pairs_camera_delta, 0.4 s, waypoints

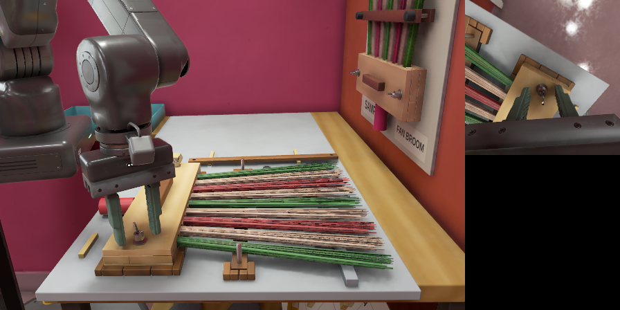R -133 105 543, 4 94 34, -84 21 -49, 40. Base. Camera 349, -4 -94 -34

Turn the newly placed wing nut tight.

position x=+2 y=+5 z=-17 rotation rx=-0.5 ry=-0.9 rz=-0.4 | base forward=+0 left=+0 turn_left=+0.0
